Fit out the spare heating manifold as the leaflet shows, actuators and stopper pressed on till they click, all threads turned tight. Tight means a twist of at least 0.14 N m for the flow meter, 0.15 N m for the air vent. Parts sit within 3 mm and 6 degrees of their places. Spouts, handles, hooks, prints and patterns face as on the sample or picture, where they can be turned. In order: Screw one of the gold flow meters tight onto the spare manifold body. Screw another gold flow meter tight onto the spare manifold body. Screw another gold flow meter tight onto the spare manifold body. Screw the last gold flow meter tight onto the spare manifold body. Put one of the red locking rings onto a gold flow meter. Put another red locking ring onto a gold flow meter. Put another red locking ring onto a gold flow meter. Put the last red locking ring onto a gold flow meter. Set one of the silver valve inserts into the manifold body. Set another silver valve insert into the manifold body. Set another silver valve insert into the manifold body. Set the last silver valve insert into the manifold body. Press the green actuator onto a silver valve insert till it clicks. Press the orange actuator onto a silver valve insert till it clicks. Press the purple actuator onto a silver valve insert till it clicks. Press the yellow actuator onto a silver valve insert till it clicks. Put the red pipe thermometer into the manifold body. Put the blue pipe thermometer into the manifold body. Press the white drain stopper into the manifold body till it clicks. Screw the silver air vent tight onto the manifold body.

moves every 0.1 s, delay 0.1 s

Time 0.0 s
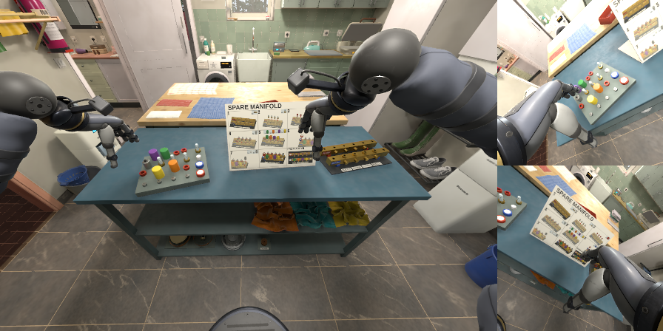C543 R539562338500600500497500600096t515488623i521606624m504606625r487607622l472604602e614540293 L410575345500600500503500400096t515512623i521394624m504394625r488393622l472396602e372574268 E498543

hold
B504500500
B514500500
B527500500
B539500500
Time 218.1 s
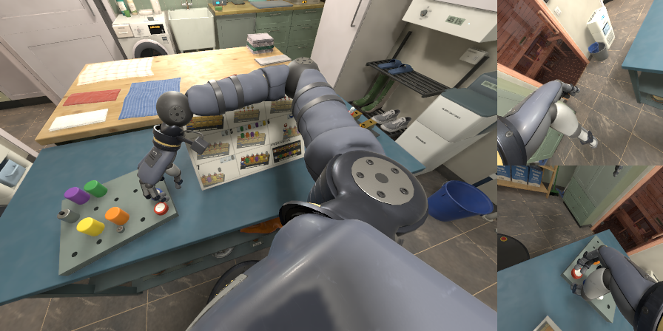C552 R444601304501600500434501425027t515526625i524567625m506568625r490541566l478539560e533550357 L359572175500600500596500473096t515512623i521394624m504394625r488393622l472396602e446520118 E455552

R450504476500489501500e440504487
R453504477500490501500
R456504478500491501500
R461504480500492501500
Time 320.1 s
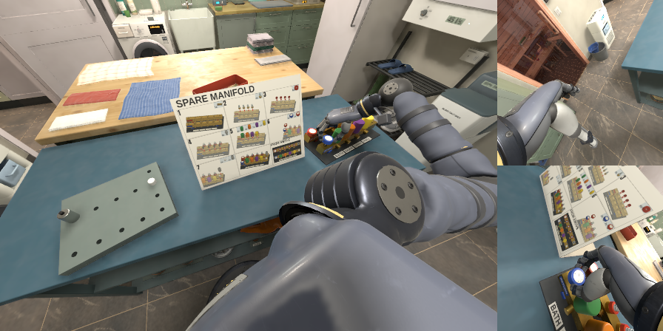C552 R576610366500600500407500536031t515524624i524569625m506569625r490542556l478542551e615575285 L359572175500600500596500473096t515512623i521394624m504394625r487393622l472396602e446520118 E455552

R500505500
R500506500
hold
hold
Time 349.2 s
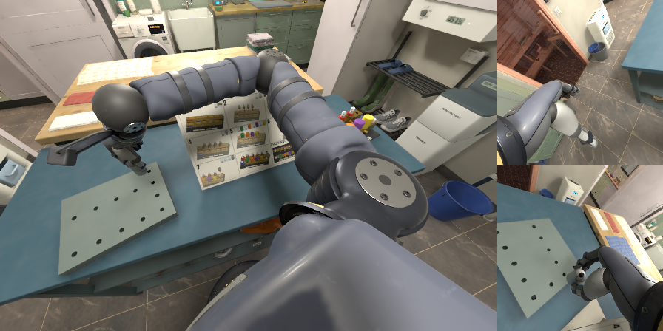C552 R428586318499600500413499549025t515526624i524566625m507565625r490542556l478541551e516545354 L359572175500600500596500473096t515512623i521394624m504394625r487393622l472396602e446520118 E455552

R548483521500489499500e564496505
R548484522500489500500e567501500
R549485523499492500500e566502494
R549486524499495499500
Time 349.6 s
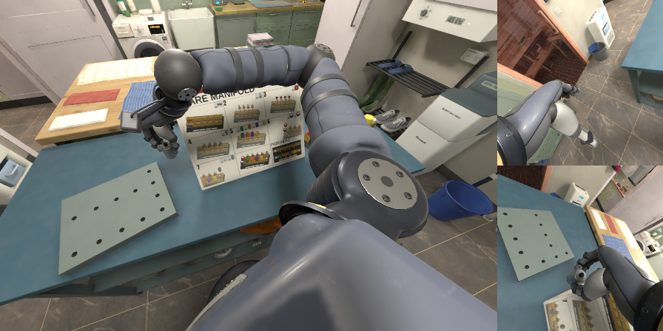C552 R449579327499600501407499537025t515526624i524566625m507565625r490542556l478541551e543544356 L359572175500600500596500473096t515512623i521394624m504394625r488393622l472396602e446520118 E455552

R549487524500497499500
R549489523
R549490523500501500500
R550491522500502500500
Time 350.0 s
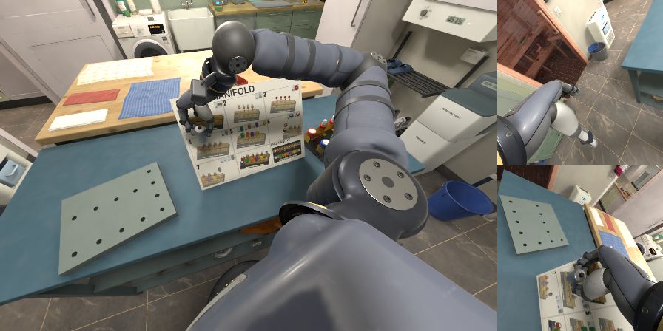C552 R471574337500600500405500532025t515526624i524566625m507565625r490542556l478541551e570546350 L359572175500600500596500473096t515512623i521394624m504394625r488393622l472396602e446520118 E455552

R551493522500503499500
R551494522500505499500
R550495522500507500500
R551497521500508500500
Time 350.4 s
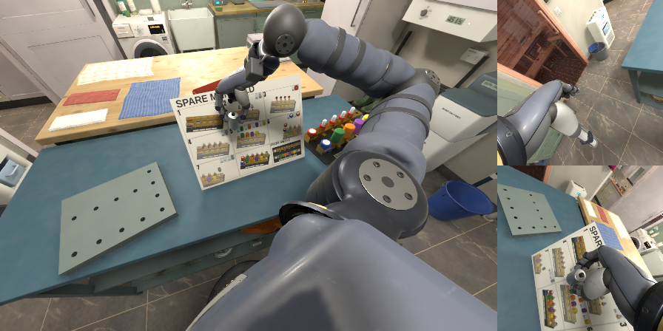C552 R493571347500600500407500537025t515526624i524566625m507565625r490542556l478541551e591549336 L359572175500600500596500473096t515512623i521394624m504394625r487393622l472396602e446520118 E455552

R551499521500508499500e530511464
R551500521499509499500e525512465
R551500521499510499500e523512466
R552501521500511500500e519509466
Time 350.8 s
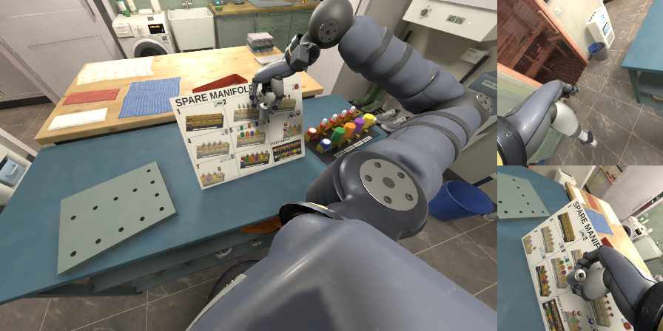C552 R515570356500600500412500548025t515526624i524566625m507565625r490542556l478541551e605553320 L359571175500600500596500473096t515512623i521394624m504394625r487393622l472396602e446520118 E455552

R552504521500512499500
R551504520500513499500
R551505520501514499500
R551506521501514500500e508506476
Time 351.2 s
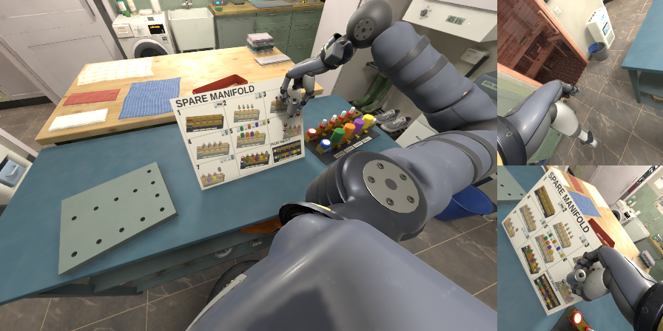C552 R537571365500600499422500563025t515526624i524566625m507565625r490542556l478541551e612556306 L359572175500600500596500473096t515512623i521394624m504394625r487393622l472396602e446520118 E455552

R550507522500515500500e506505481
R550507523500516500500e504503485
R549507524500516499500e503501489
R548507525500517499500e502500493
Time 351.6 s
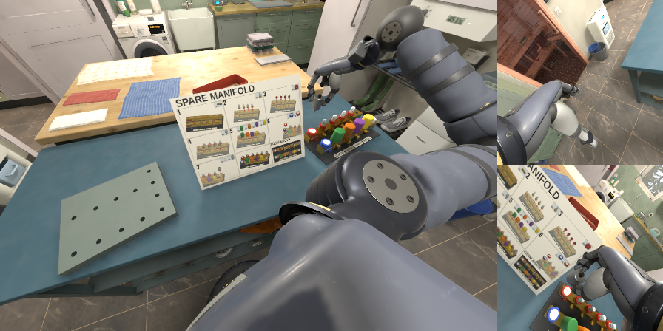C552 R557574374499600500436500577025t515526624i524566625m507565625r490542556l478541551e615558297 L359571175500600500596500473096t515512623i521394624m504394625r488393622l472396602e446520118 E455552

R548507527500517499500e501500497
R547506529501517500500
R546506530501517500500
R545508531500518499500
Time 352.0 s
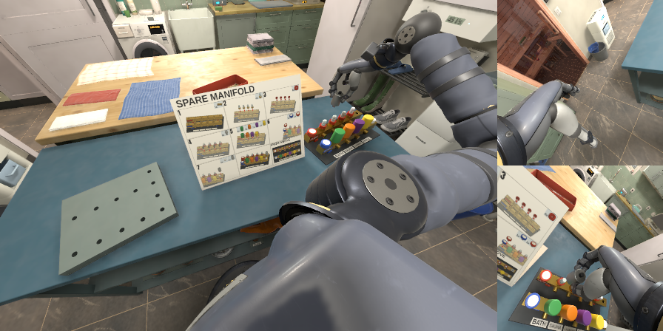C552 R581578386499600500460500592025t515526624i524566625m507565625r490542556l478541551e616558295 L359572175500600500596500473096t515512623i521394624m504394625r487393622l472396602e446520118 E455552

R544509531500518499500
R543510531501517499500e495498517
R543512532501516499500
R542517532501515500500
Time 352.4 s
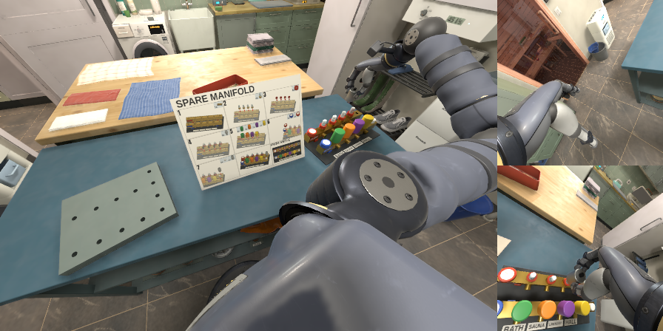C552 R598581398500600499482501598025t515526624i524566625m507565625r490542556l478541551e614556301 L359572175500600500596500473096t515512623i521394624m504394625r488393622l472396602e446520118 E455552

R540521530500515500500
R537524527500513499500
R533526524501511499500
R527526520501508499500
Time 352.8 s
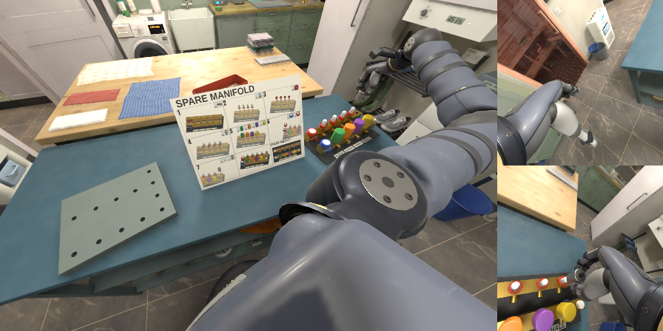C552 R616589411499600499505501600025t515526624i524566625m507565625r490542556l478541551e610555310 L359572175500600500596500473096t515512623i521394624m504394625r488393622l472396602e446520118 E455552

R520525516501506499500
R513523511501504499500
R508519507501503500500
R504514504
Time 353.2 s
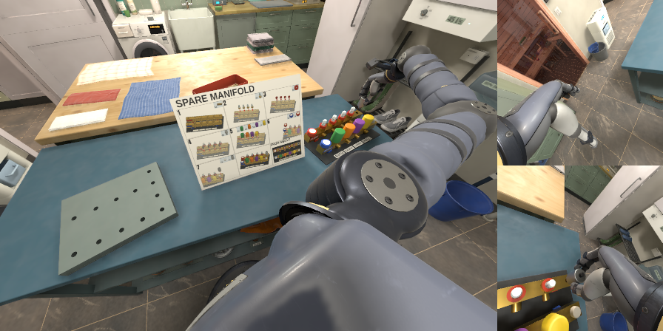C552 R628602419500600500517500599025t515526624i524566625m507565625r490542556l478541551e606555318 L359572175500600500596500473096t515512623i521394624m504394625r488393622l472396602e446520118 E455552

R501510501
R499506500
R499503500
hold
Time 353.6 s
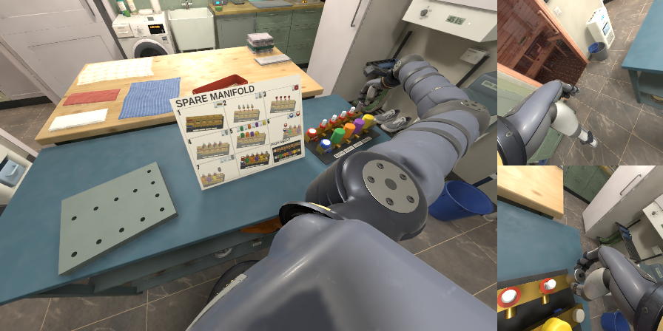C552 R629607420500600500518500598025t515526624i524566625m507565625r490542556l478541551e605556319 L359572175500600500596500473096t515512623i521394624m504394625r488393622l472396602e446520118 E455552

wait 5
R499499500
hold
hold
hold
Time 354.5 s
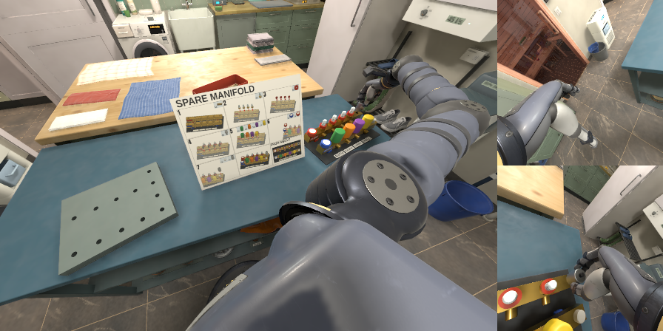C552 R629607420500600500518500598025t515526624i524566625m507565625r490542556l478541551e605556319 L359572175500600500596500473096t515512623i521394624m504394625r487393622l472396602e446520118 E455552

R500500499t501517496i498491498m499493498
R501501499t502522494i498489497m499490497
R501503500m499490496r500501500
R500504500t502522493i498487496m500488496
R499505500
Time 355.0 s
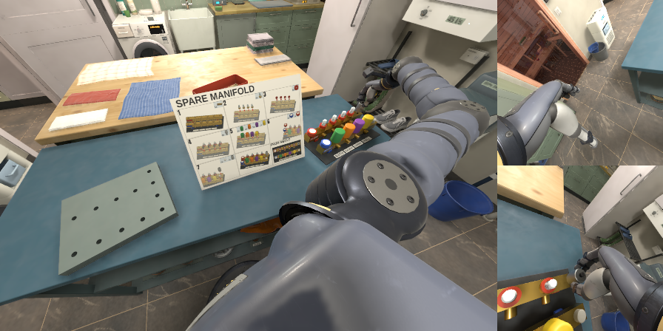C552 R629608420500600500518500598024t515527624i524566625m506565626r490543556l478541551e605556319 L359572175500600500596500473096t515512623i521394624m504394625r488393622l472396602e446520118 E455552

R500506500
R500504500
hold
R499501500
hold
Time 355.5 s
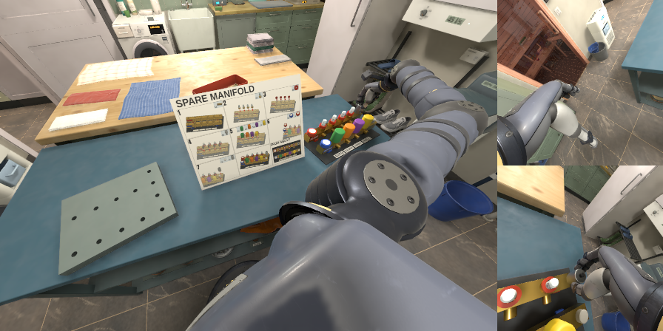C552 R629610420500600500518500598023t515527624i523566625m507565626r490543556l478541551e605556319 L359572175500600500596500473096t515512623i521394624m504394625r488393622l472396602e446520118 E455552

hold
R502500500t501512497i499494498m500494498
R505500501t500499500i500499500m500499500
R510500506t500499500i500502500m500502500
R512500509t499500500
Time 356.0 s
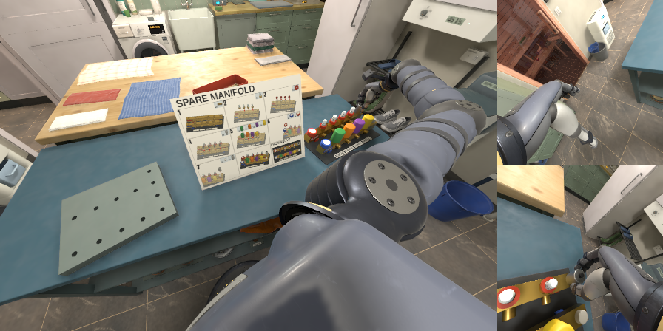C552 R630610420500600500518500598027t516523625i523566625m507564626r490543556l478541551e605556320 L359572175500600500596500473096t515512623i521394624m504394625r487393622l472396602e446520119 E455552

R502501505
R490501500t498506499
R485500503t499508499
R484500507t502508499
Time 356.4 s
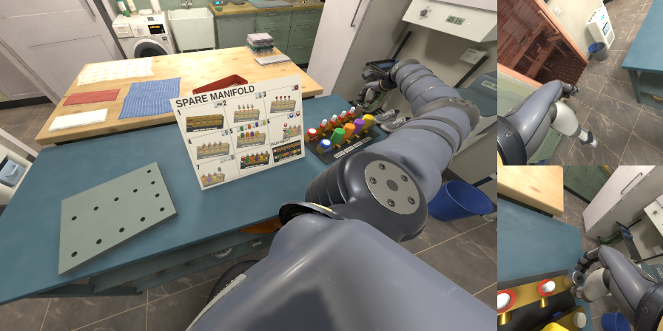C552 R630610421500600500518500598032t512520625i523568625m507567626r490543556l478541551e603556322 L358572175500600500596500473096t515512623i521394624m504394625r488393622l472396602e445520119 E455552

R484500498t504508499
R489500486t504510498e515505479
R505500486t502505499m500502500r500499501l500499501
R517500492t500500501r500500503
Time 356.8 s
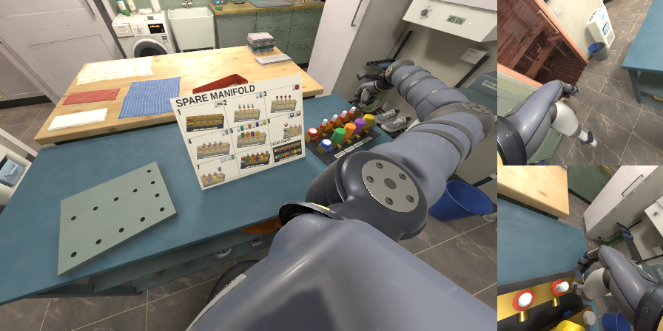C552 R625610420500600500518500598026t515527624i523568625m507568626r490543556l478541551e607556317 L359571175500600500596500473096t515512623i521394624m504394625r488393622l472396602e446520118 E455552

R523501494t500498501l500500501
R521501495m499494498r500500502l501500501
R515502505t500499500m499494498r500499501l501500501
R507502515t500499500i499494499m500498499l500500502
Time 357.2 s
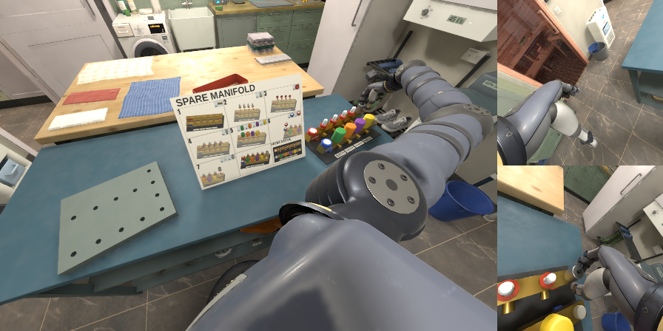C552 R632609418499600501518499598030t515526624i524573626m507570626r490543559l478541552e607557317 L359571175500600500596500473096t515512623i521394624m504394625r488393622l472396602e446520118 E455552

R494500513m500501500r500499501l500500502
R485499504i500499500m500501501r500500502
R482499504t503503500r500500502l500500502
R481499507t505505500i500501500r500499502 L500500499
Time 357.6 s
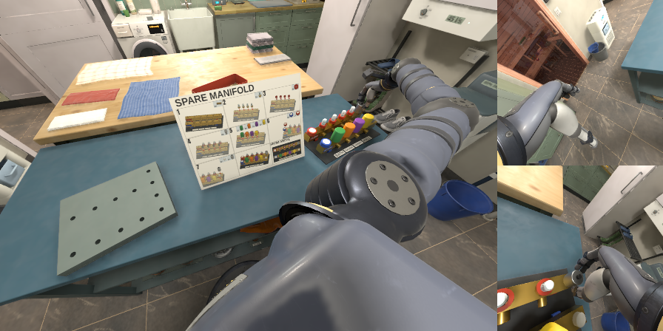C552 R630610421500600500518500598031t511522624i523567625m506568626r490542561l478541554e603556322 L359571175500600500596500473096t515512623i521394624m504394625r488393622l472396602e446520118 E455552

R482500499t506507499r500499501l500499501 L500500500
R488500487t506510499
R505500486t502504499r500500501l501499501 L500500500
R518499491t499500500r500500502l501499502 L500500499
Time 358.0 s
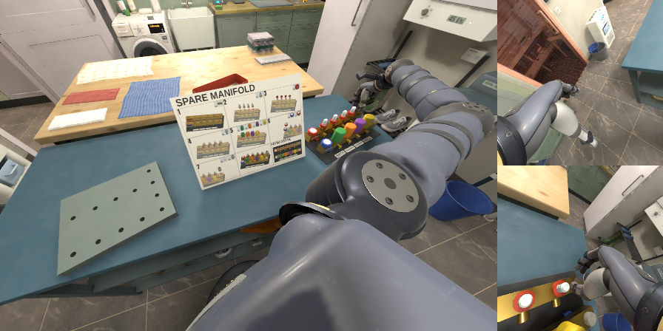C552 R625610419500600500518500598026t517527624i523568625m506570626r490541562l478540556e607556317 L359571174500600500596500473096t515512623i521394624m504394625r488393622l472396602e446520118 E455552

R523500493t498498500m499496498l501500502
R522501495
R515502506i500496500m500494498
R507501515i499494499 L501500500
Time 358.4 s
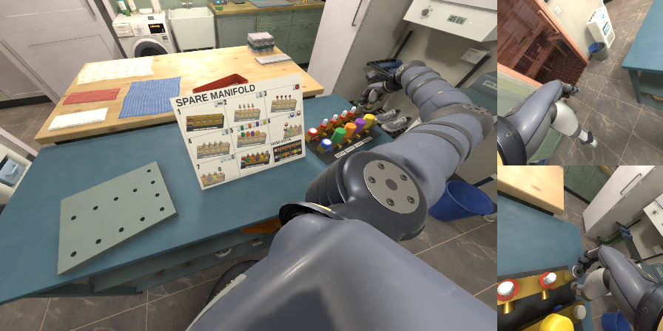C552 R633610418500600500518500598029t515526624i524572626m506568625r490541564l479539558e607557317 L358571175500600500596500473096t515512623i521394624m504394625r488393622l472396602e446520118 E455552

R494499513m500500501 L500500500
R485499503i500499500r500499501l500500501
R481499504t503503500i500501500m500501500
R481499508t506504500
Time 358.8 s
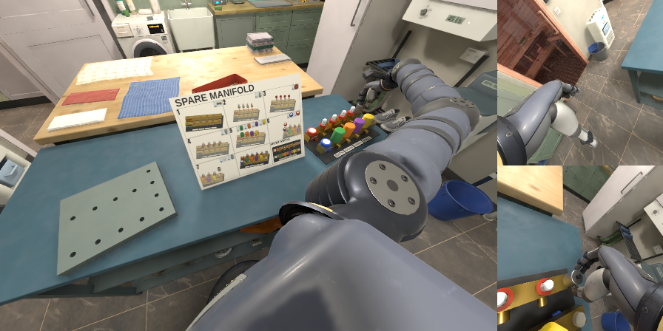C552 R631610421500600500518500598030t510523624i523567625m506567626r490541564l479539558e603556322 L358571175500600500596500473096t515512623i521394624m504394625r488393622l472396602e446520118 E455552

R482500499t507506500 L500500500
R488501487t506510499
R504500486t501504499
R518499492t499500500 L501499499
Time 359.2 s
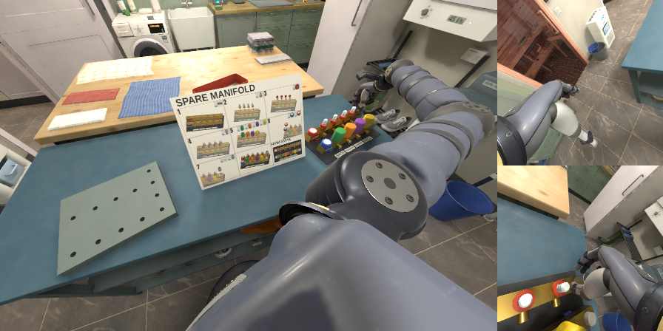C552 R625610420500600500518500598027t517526624i523568625m506568625r490540565l479539559e607556317 L359571174500600500596500473096t515512623i521394624m504394625r488393622l472396602e446520118 E455552

R524500493t498498500 L500500500
R522501494m499494498
R515502505m499494498
R507501515i499494500m500498500 L500500499
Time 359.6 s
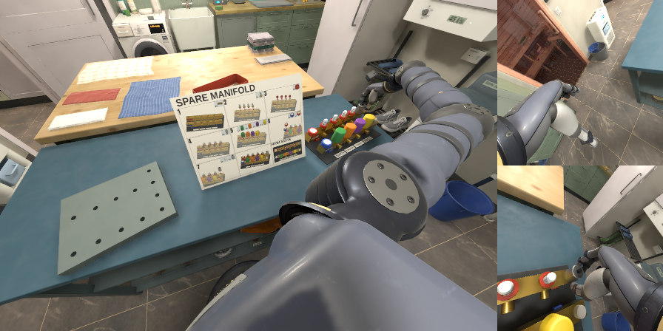C552 R633610418500600500518500598029t515526624i524572626m506568625r490540565l479539559e607557317 L359571175500600500596500473096t515512623i521394624m504394625r487393622l472396602e446520118 E455552

R493499513i500496500m500500501
R484499504i500499500r500500501 L499500501
R481499504m500501500
R481499508t505504500i500501500 L500500498
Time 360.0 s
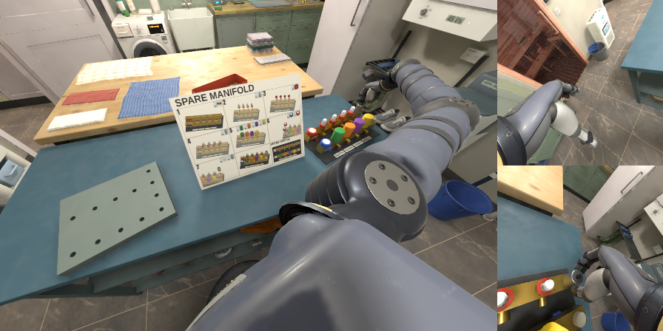C552 R631610421500600500518500598030t511522624i524567625m506567626r490540565l479539559e603556322 L358571175500600500596500473096t515512623i521394624m504394625r488393622l472396602e445520118 E455552

R482500499t506507500e506504492
R488501487t505509500 L500500501
R504501486t501504500
R518499491t499500500 L501500500
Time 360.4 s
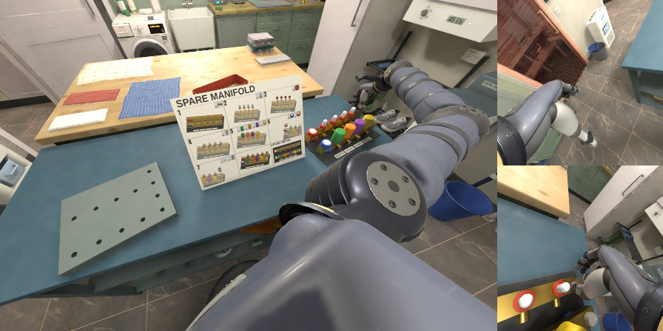C552 R625611419500600500518500598027t517527625i524568625m506569626r490540566l479539559e607558317 L359572174500600500596500473096t515512623i521394624m504394625r488393622l472396602e446520118 E455552

R524500493t499498500
R522501494m499493498
R513501498t499499500m499493498
R506501502i499494499m500498500
